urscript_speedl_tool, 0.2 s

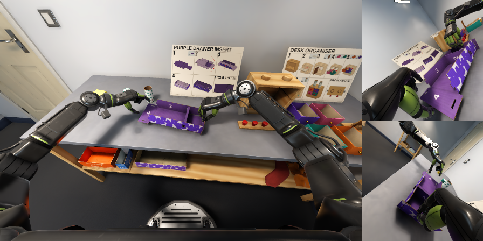R 112 440 407, -18 98 3, -97 -18 15, 0, tips 15 36 123, 21 46 124, 3 46 123, -13 47 122, -28 49 109. L -201 423 483, 44 85 30, -69 53 -50, 50, tips 15 -2 124, 15 -90 126, 6 -44 74, -10 -40 66, -21 -39 60. Base. Head 0 48. Camera 500, 0 74 67, 100 0 0

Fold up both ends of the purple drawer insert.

speedl(in_tool([0.001, -0.016, -0.002, -0.26, 0.00, 0.00]), a=5) # right
rq_move(255) # right
set_thumb([0.000, 0.000, 0.000]) # right
set_index([0.000, 0.000, 0.000]) # right
set_middle([0.000, 0.000, 0.000]) # right
set_ring([0.000, 0.000, 0.000]) # right
set_little([0.000, 0.000, 0.000]) # right
speedl(in_tool([-0.052, 0.036, 0.061, 0.21, 0.19, 0.33]), a=5) # left
rq_move(124) # left
set_thumb([0.000, 0.000, 0.000]) # left
set_index([0.000, 0.000, 0.000]) # left
set_middle([0.000, 0.000, 0.000]) # left
set_ring([0.000, 0.000, 0.000]) # left
set_little([0.000, 0.000, 0.000]) # left
set_base([0.000, 0.000, 0.00])
set_head([0.00, 0.00])
